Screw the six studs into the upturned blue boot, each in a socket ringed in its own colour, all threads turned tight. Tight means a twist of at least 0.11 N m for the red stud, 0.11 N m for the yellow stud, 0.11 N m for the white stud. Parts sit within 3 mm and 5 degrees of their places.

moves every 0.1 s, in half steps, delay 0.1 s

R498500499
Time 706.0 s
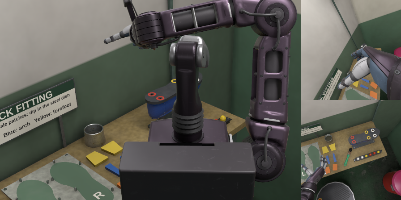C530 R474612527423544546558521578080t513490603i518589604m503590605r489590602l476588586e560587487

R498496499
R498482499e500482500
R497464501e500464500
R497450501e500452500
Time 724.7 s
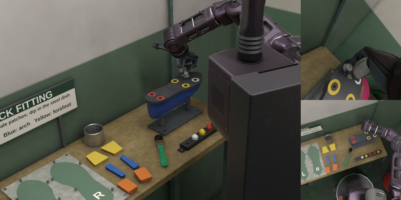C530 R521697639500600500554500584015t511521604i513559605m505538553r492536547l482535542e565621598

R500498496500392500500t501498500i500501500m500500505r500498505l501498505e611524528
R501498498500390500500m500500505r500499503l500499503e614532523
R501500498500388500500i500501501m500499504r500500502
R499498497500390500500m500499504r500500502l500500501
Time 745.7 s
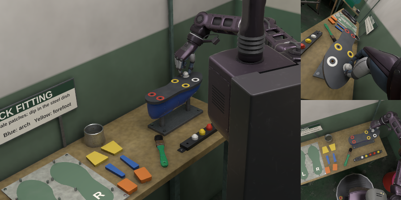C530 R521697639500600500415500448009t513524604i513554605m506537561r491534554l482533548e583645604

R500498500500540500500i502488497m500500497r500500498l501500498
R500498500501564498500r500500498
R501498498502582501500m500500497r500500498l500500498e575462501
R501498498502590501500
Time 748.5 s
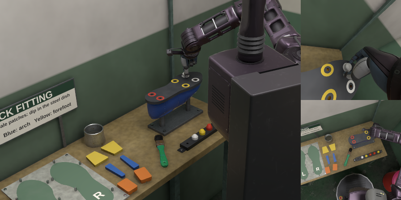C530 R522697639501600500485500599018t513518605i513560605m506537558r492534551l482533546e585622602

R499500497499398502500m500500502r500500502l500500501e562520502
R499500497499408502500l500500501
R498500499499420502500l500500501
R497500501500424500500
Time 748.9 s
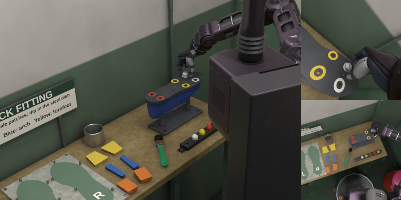C530 R522697638501600500425501566018t513518605i512560605m506537560r492534553l482533547e597626603

R498500499501424498500
R499500497502420501500
R500500496500414500500
R499498497500410500500
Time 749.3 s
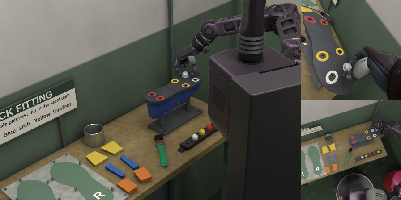C530 R521697639501600500402501519018t513518605i513560605m506537560r492534554l482533548e600636604

R497500496500408500500t499502500i500499500m499500503r500499502l501500502e427534504
R497500496502420501500t499505500i500495500
R498498495502442501500t500505500i500495500m500500502
R500498496500468500500t500505500i500495500
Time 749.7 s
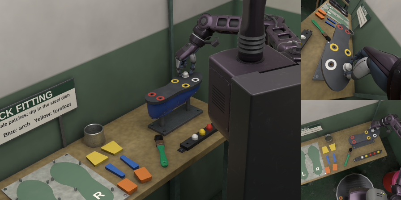C530 R521697639500600500408500461015t512520605i513559605m505536562r492533555l482533550e588644604

R501498498500486500500t500505500i500495500
Rt500502499i500497499
Rt501506498i501492498m500500499r500501499l500500499
R499500497t501510497i502488496m500500497r500500497l500500498
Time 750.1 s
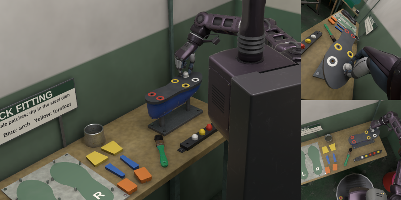C530 R522697639499600500415499447010t512523605i512556606m505536562r492533556l482533550e583645604

Rt501511497
Rt501512497i502488496m500500497r500500497l500500498
R499498497501504498500m500500497l500500498
R499498497501514498500r500500498
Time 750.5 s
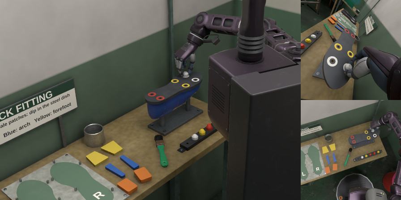C530 R521697639500600500415500447009t513524604i513554605m506537559r492534552l482533547e583645604

R501498498500532500500m500500497r500500498l501501498
R500498500500558500500e564482502
R500498500500578500500m500500497r500500498l500500498
R501498498502588501500
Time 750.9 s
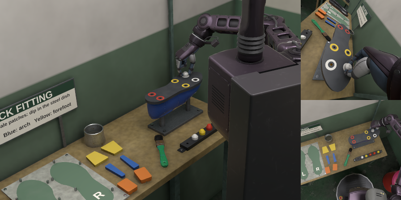C530 R521697639501600500404501473008t513524604i513554605m506537555r492534550l483534545e590644604

R501498498502590501500e545436495
R499498497502586501500m500501499r499501499l500501499
R499498497499578502500
R499498497499570502500e482432491
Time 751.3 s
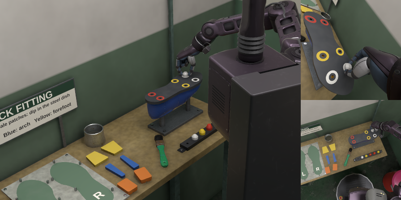C530 R521697639501600501405501532009t513525604i513555605m506537553r492534548l482534544e599632604

R501500498500566500500e487468496
R499500497500576500500m500500499r500501499l500501499e495508502
R501498498500592500500
R500498500502606501500
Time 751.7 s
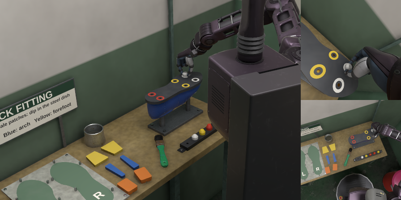C530 R521697639501600500432501573009t512525604i513555605m506538553r491535548l482535543e597625603

R500498500502612501500
R499498497502614501500e419496498
R499500497500614500500e396482489
R499498497501610498500t500509497i501490497r500501499e388472478
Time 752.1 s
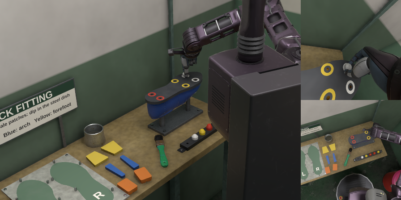C530 R521697639500600500511500599009t513524604i513554605m506538552r491535547l482536543e580625603

R499498497501602498500t500505499i501494499m500500501r500501500e397484474
R499498497501584498500t500503499i500497499e418496475
R502498496500558500500t500501500i500501500m500500499r500499500e444498481
R502498496502524501500t501498500i500502500m500500499r500499500
